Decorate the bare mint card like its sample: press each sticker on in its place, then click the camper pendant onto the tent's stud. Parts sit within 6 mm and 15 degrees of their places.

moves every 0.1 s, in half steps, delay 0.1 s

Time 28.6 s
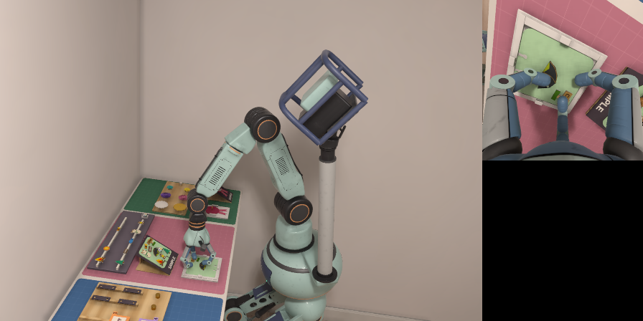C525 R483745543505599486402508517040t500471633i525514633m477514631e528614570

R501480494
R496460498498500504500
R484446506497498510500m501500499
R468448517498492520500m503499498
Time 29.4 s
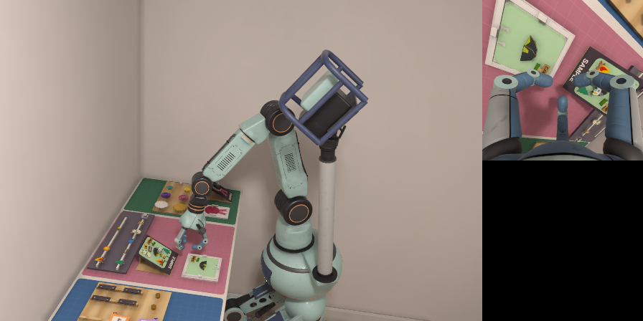C525 R471729548483597483402484508035t500476633i522513633m477513633e541608575

R441484530506492536500t500503500i496497500m504497500
R441488528508490535500i496497500m504498500
R441490530510492535500t500503500
R439492530511492533500t500499499i498499499m501499499
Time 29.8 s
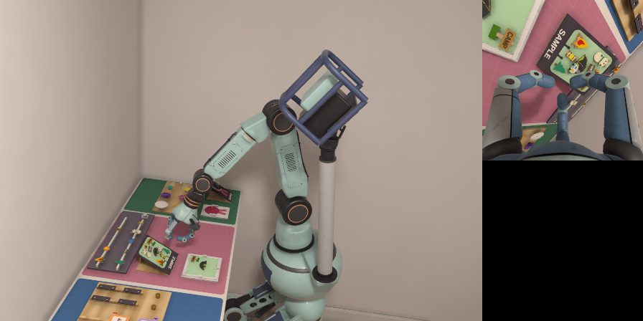C525 R457725555459590486409459500026t500479633i518510633m482510633e543607576

R435494533513490531500t500501499i497499499m502499499
R421494538516488520500i499500499
R412496541517488506500i498499499m502499499
R414498541515488490500t500501500
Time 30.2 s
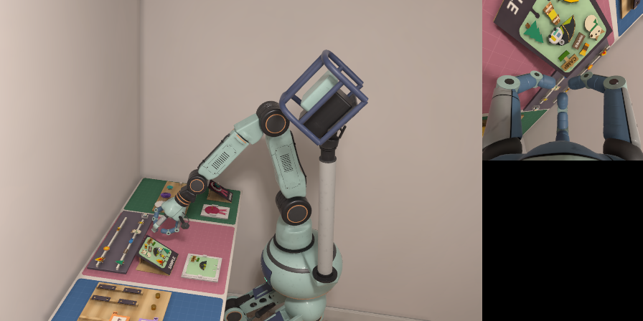C525 R441724562444583491418444487022t500480632i515509632m484509632e537609576

R420500538516488478500i499500500m501500500
R423502536515488472500t500501500i499499500m501499500
R425504536513488469500t500501501i502501501m499501501
R427508534511488469500
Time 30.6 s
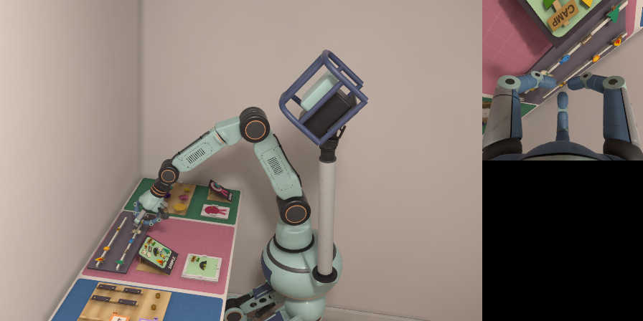C525 R423724570460592496412461473020t500480632i514508631m485509631e522616576

R427514532509488469500
R431520531507488469500
R437526529505488469500
R446536524503488472500
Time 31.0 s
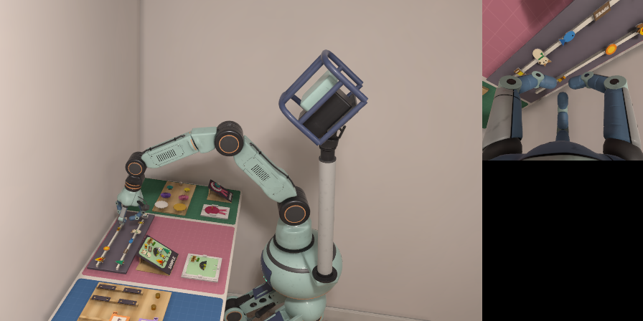C525 R409728578484599500408485463022t500481633i516509632m484510632e502632578

R456546519502488476500
R473546511501492486500
R488538503499498494500
R498518500
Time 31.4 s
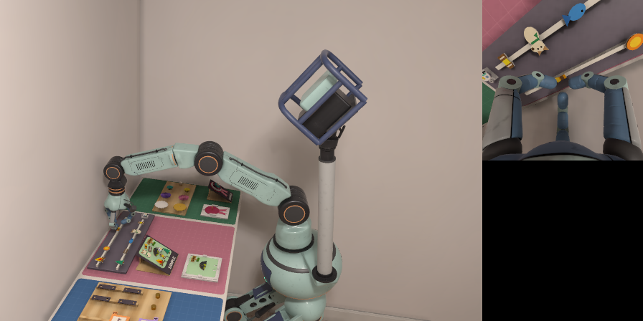C525 R401738581500600500410500456022t500481633i516509632m484510632e486655580

R500506500
hold
hold
R500508500500494502500
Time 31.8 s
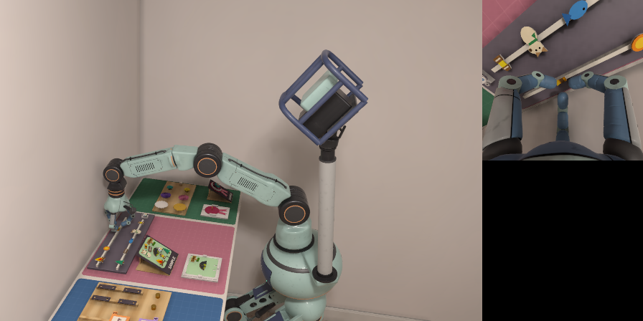C525 R401739581501600500410500457022t500481633i516509632m484510632e485657580

R500518500500490500500
R500520500500492500500
R498518500
R500510500
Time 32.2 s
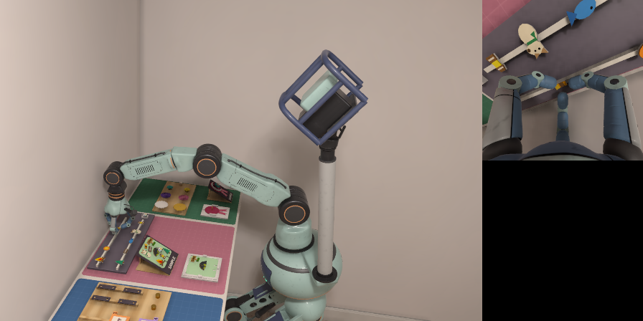C525 R401743581500600500412500452022t500481633i516509632m484510632e485657580

hold
hold
Rt500505500i496498501m504498501
hold
Rt500505500i496498500m504497500
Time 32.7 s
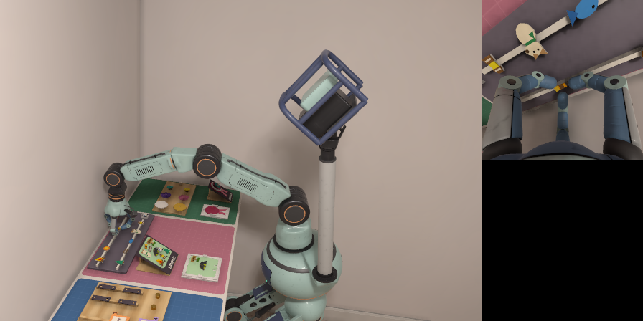C525 R401743581500600500412500452021t500482633i516509632m484510632e485658580

Rt500504500i495497500m505497500
Rt500499500i495497500m505497500
hold
Ri499500499
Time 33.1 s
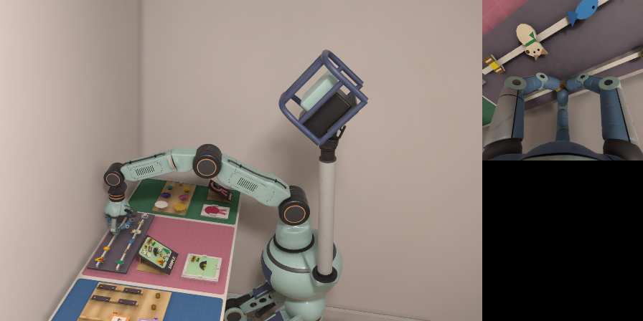C525 R401743581500600500412500452010t500486633i511506633m490506633e485658580

Rt500503499i497499498m502498498
R500502500
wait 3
Rm502499498
R500498500
hold
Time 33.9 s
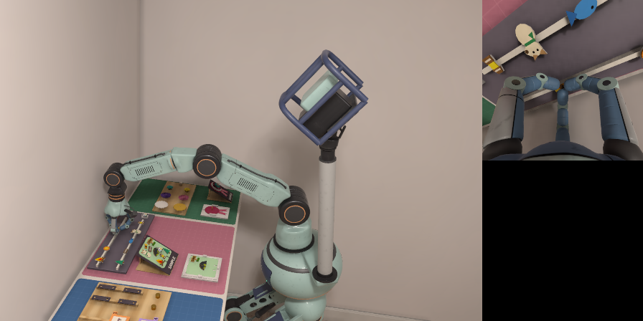C525 R401743581500600500412500452008t500486633i509506633m490506633e485658580

R498496500t500502499m503498498
R500486500
R502476500500498502500
R512458495499498510500
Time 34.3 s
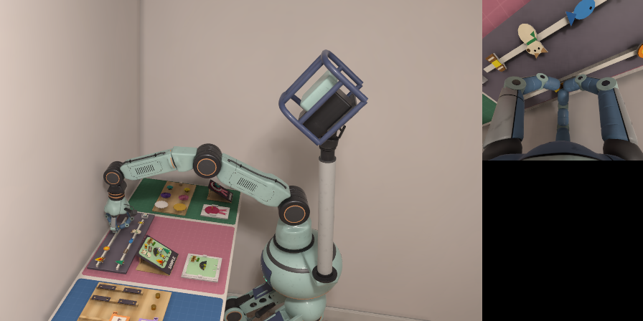C525 R401741581500600500412500452007t500487633i508505632m491506633e485657580

R523444488500496518500
R538444480500494524500
R552456475501494528500
R561468472499494530500t500503498m501498499
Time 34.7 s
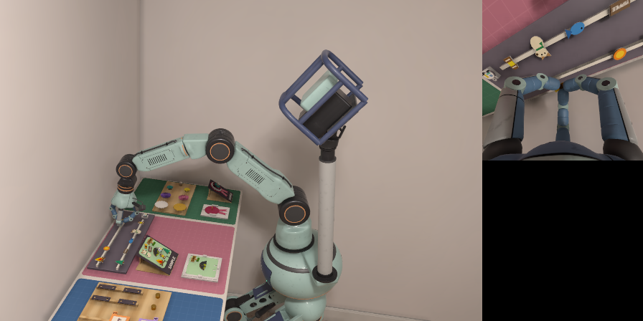C525 R407730578485599500415487449007t500487633i508505632m491506633e495641579

R567476469497494532500
R571482465497494532500
R575486462497492532500
R575490462497492532500
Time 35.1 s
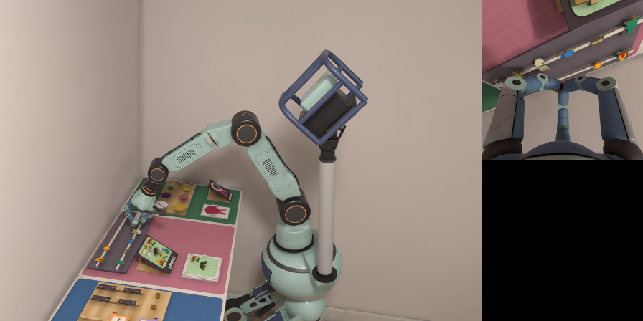C525 R421725570460592497424465445007t500487633i508505632m491507633e515621576

R579494462495492531500
R584496459496492521500
R586498457497492508500
R580502456499492492500
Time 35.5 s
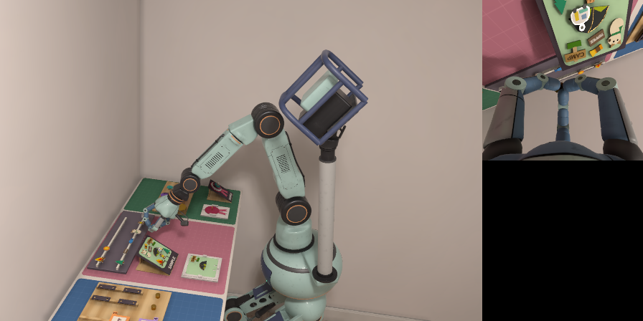C525 R439723562443582492436450442007t500487633i508505632m491507633e533611576

R572504458502492478500
R568506461503492470500
R566508461504492465500
R564512461506492465500
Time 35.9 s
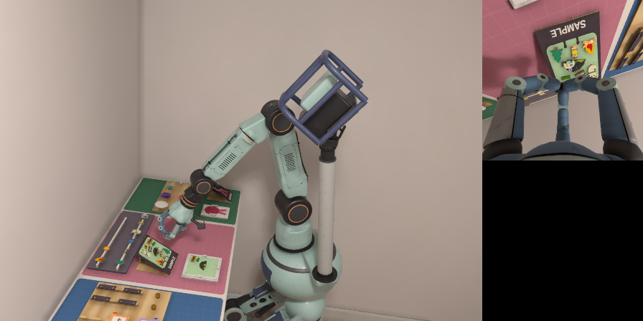C525 R455724553458590490432461438007t500487633i508505632m491507633e541608576

R565516463508492465500
R565524463508492463500
R561532464510492465500
R553546468511492467500
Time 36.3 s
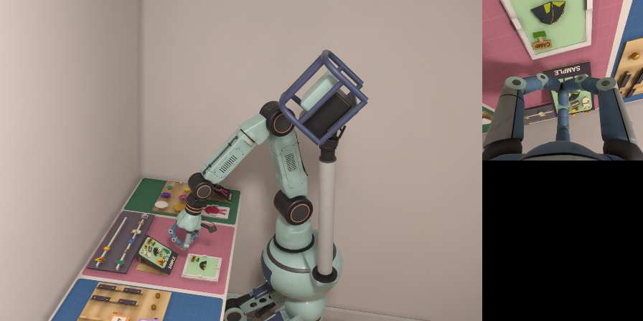C525 R471729545482598494429483432007t500487633i508505632m491507633e541608574

R542556476509494471500
R525552485506496481500
R509538493
R502520498500500498500
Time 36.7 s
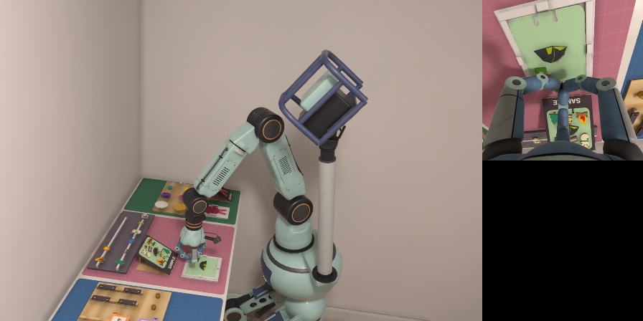C525 R479740541500600500430500428007t500487633i508505632m491507633e531613568

hold
hold
hold
R500510498
R500522498
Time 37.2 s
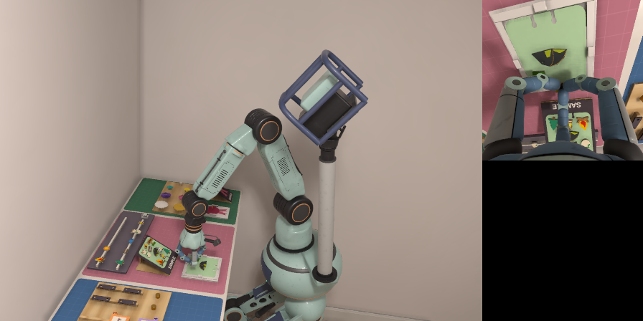C525 R479742541500600500430500428007t500487633i508505632m491507633e529614567

R500522498
R500516498t500502499i499500499m501498499
R500508500t500501500i499500500m500499500
Rt500499500i501501500m499501500
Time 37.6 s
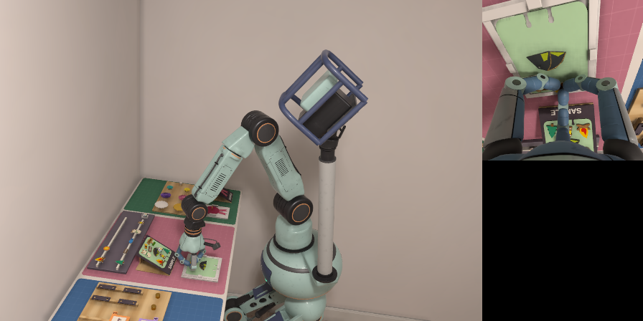C525 R479746540500600500430500428007t500487633i508505632m491507633e526615566

Rt500496500i503502500m497502500
Ri504502500m496502500
Ri505502500
hold
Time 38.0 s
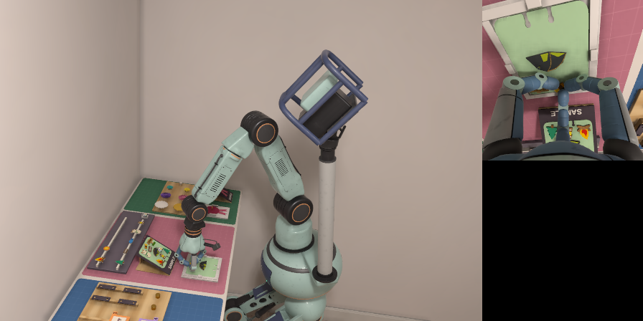C525 R479746540500600500430500428012t500484633i510507632m489508633e526615566

hold
Rm499500500
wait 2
R500488502502500500500
R499476506506500501500t500495500i505503501m495502500
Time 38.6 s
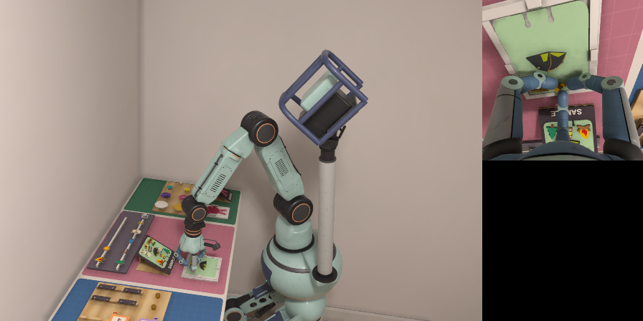C525 R479746540500600500430500428017t500483633i513508632m486509633e526615566

R494482523515500505500
R490496537521500506500t500495500i505503501
R491506529519500504500t500497500i504502500m497502500
R496510517512500503500
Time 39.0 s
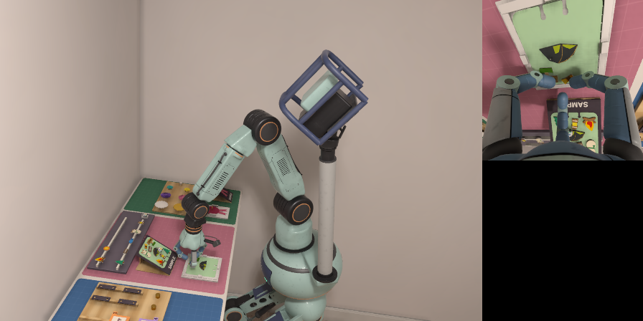C525 R477743545497600509430505429026t500479633i518510633m482510633e528614566

R499508506
R500506502502500502500
R500504500
R500504498
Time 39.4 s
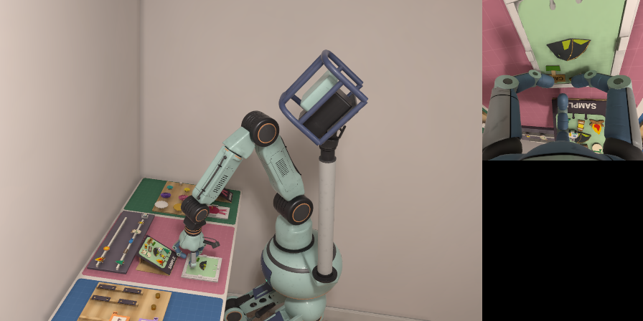C525 R477745548496599515430508429030t500477633i520512633m481511633e527615565

R500504498
hold
R502504500
hold
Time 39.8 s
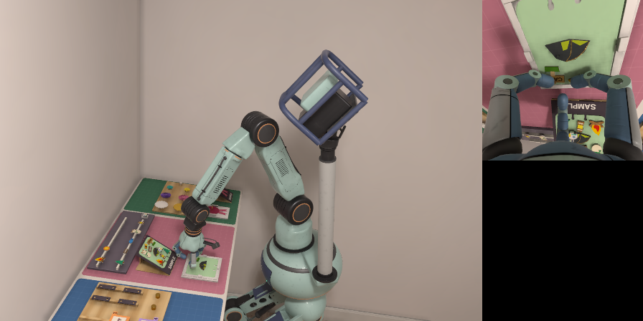C525 R477745547496599515430508429029t500477633i519511631m481512633e526615565

R500504500i501501502
R500504500i502501503
hold
Ri503502503
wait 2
R498494504i504503504
R499480506
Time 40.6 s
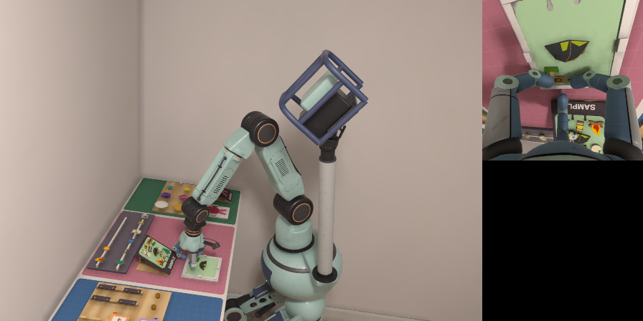C525 R477745547496599515430508429029t500477633i519511632m481512633e526615565

R496460504498502504500
R492444501495506509500i499499499
R482442500489510515500i498499498
R470444497484514524500t500501499i496497497m501499499
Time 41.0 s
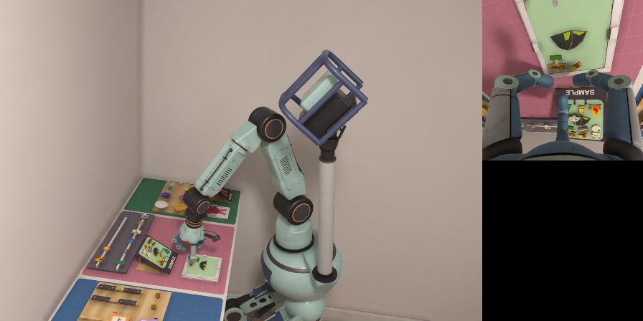C525 R475735548492599512428502431032t500477633i522513635m481512633e532612568

R459454496481514526500t500501500i498498499
R453464495481514526500
R445472494479514526500
R443478492479514526500
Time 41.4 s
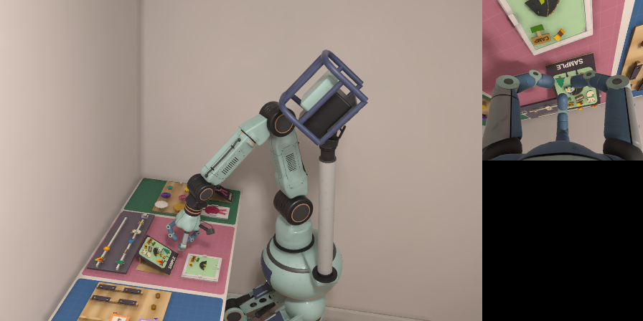C525 R465726546473596500422478441028t500478633i519511633m481511632e541608573

R441482492479514526500
R441488490479514526500
R441492492479514526500
R437494490478514524500
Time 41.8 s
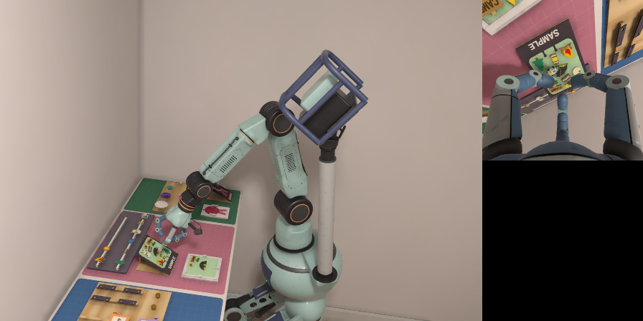C525 R452722544454588488423454455028t500478633i519511633m481511632e540608574

R420496488479518514500
R404498486484520504500
R406502486491520489500
R416504488496520476500
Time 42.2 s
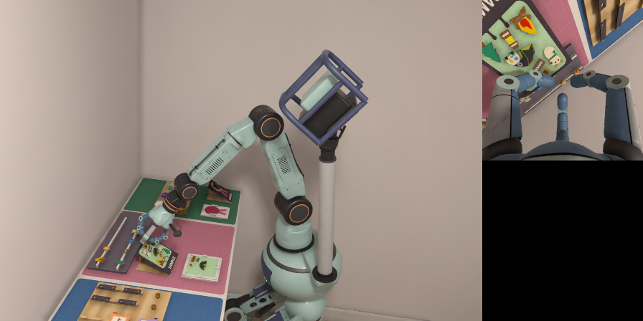C525 R433721541447583484422444472028t500478633i519511633m481511632e531612572

R425506490499518472500
R431508489501516470500
R432512487503516470500
R432516487503516470500
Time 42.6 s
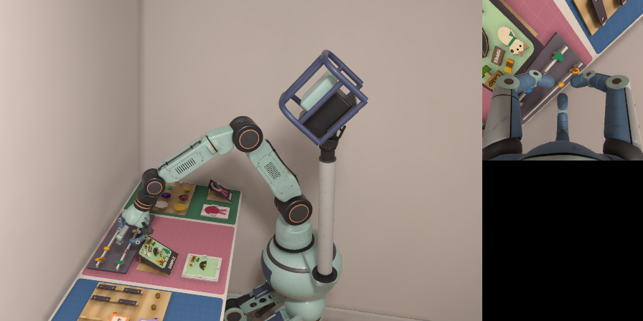C525 R417723539465593490408464484028t500478633i519511633m481511632e515622567

R436520488503516472500
R443522492503516474500
R449526493506514477500
R457530494506512479500
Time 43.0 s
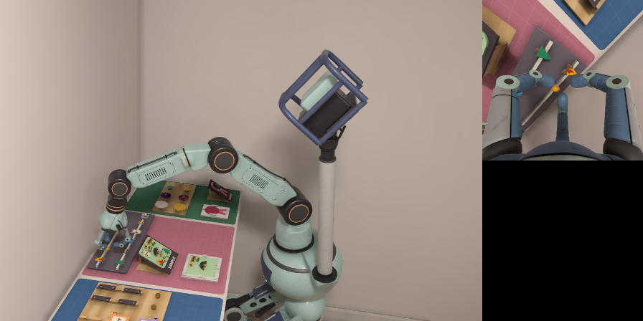C525 R405728537486599496401486496028t500478633i519511633m481511632e497642562

R467534495504512481500
R478536496503510486500
R486536497503506492500
R494532499502502496500
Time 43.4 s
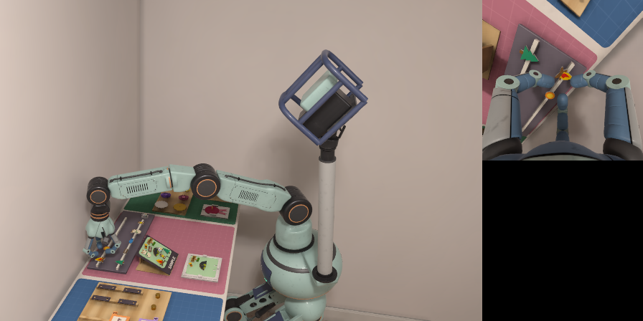C525 R399736536499600500400499503028t500478633i519511633m481511632e484667559

R498520498
R498506500
hold
hold
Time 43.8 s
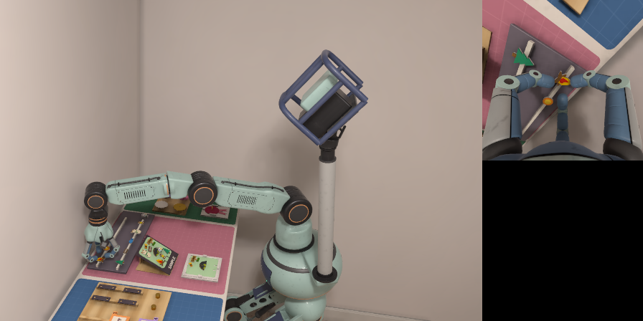C525 R399739536500600500400500503028t500478633i519511633m481511632e482674558

R500510500
R500520500500502500500
R500520500
R500516500
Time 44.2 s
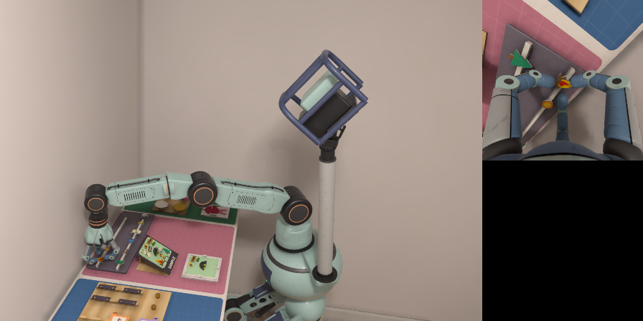C525 R398742536500600500400500504028t500478633i519511633m481511632e482675558

R500510500
hold
hold
Rt500504500i495498500m504498500
hold
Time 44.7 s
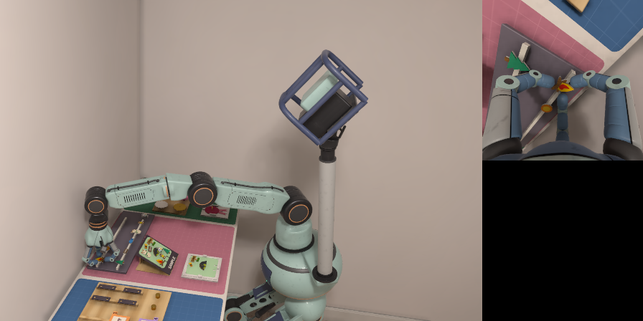C525 R399744536500600500400500504028t500478633i519510633m481511632e482675558

Rt500504500i495498500
Rt500504500i495497500m504498500
Rt500504500i495497500m504498500
Rt500504500i498499500m504498500
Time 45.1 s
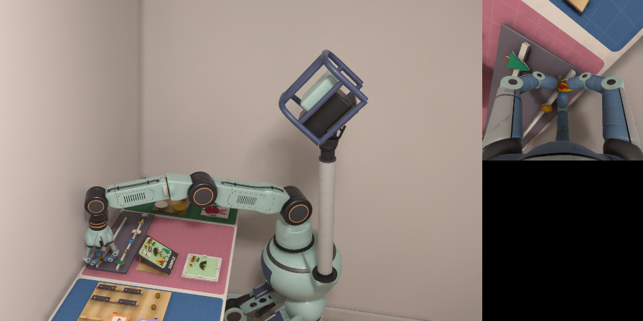C525 R398744536500600500400500504017t500483633i513508633m486508632e482675558

Rt500500499i498499498m501499499
Rt500501498i497498497m502499498
hold
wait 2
R500498500
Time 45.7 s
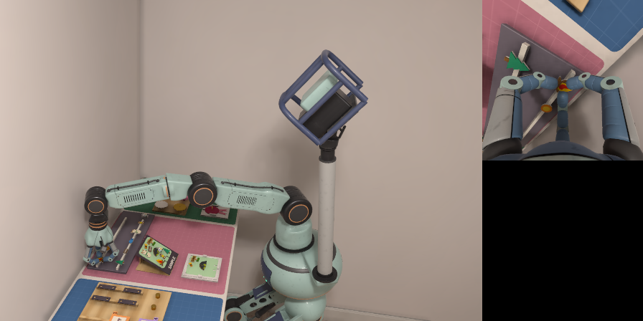C525 R398744536500600500400500504016t500483632i513508633m486508632e482675558

R500496500
R500494500
R500486500
R502474500500500502500
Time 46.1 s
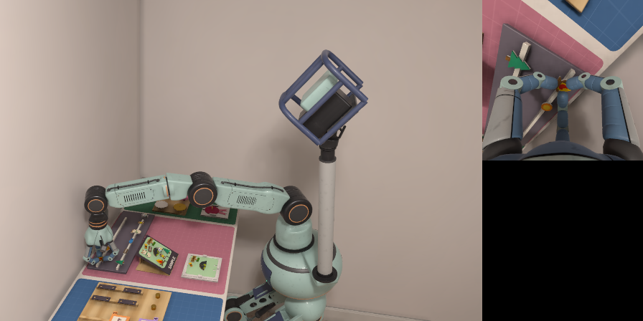C525 R398742536500600500400500504016t500483632i513507633m486508632e482675558

R504456500499500508500
R510440501495500515500
R520436500494500521500
R530440501493500525500
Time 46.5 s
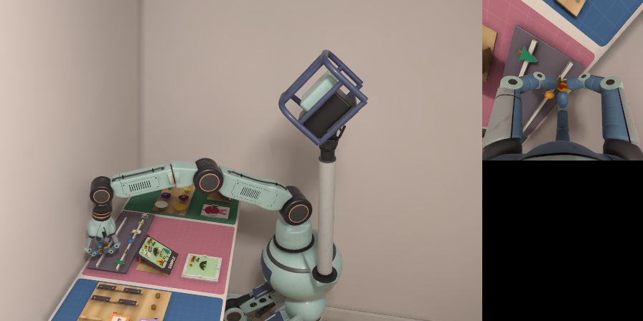C525 R400732536492600498400492505016t500483632i513507633m486508632e486662559

R546448499493500525500
R558458498493500525500
R570468499491500527500
R580480500491500527500
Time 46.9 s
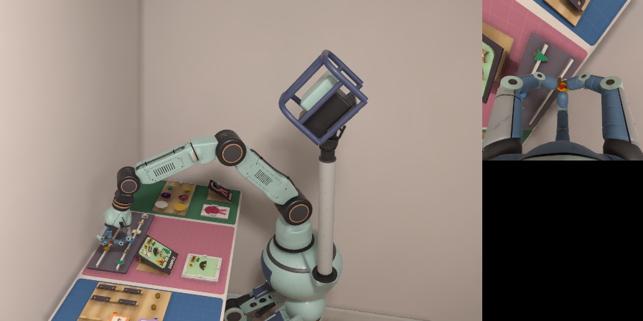C525 R410721535472596492404472506016t500483632i513507633m486508632e502635563

R590492499489500529500
R592502499487500529500
R595508500489498525500
R595512500490498519500
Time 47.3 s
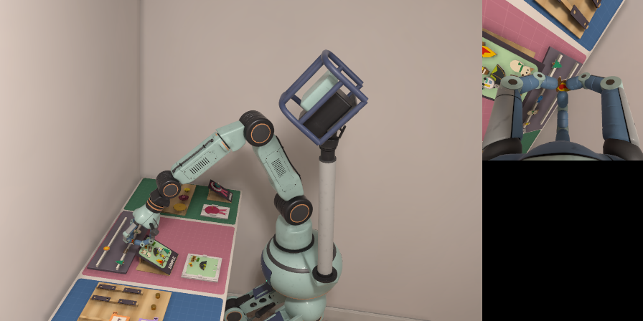C525 R428719535451586484413452509016t500483632i513507633m486508632e523617568

R590516497493500509500
R584518495496500498500
R574518496499498490500
R570518495504500483500
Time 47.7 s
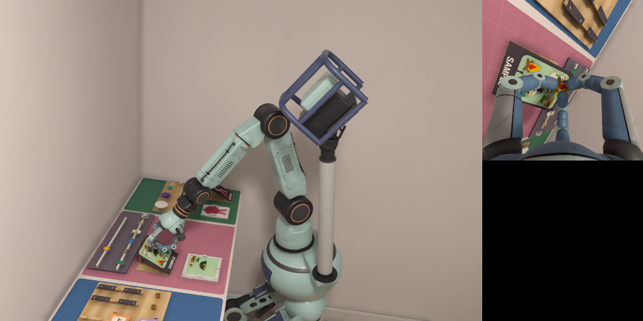C525 R447722535447582479415448511016t500483632i513507633m486508632e536610572

R574520494507500473500
R580522494509500467500
R584526495510498465500
R586528495512498465500
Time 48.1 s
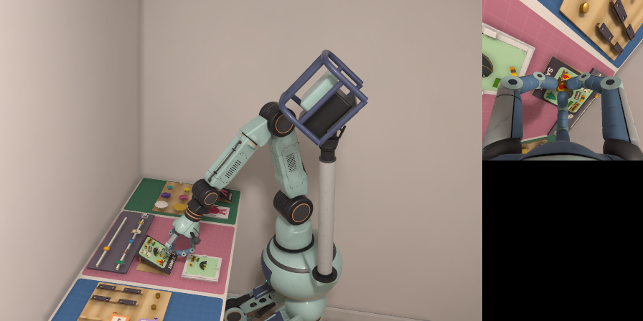C525 R465727534464592484407465508016t500483632i513507633m486508632e541608573

R588530495512500465500
R588532495514500464500
R586538495515500466500
R582542496515500470500
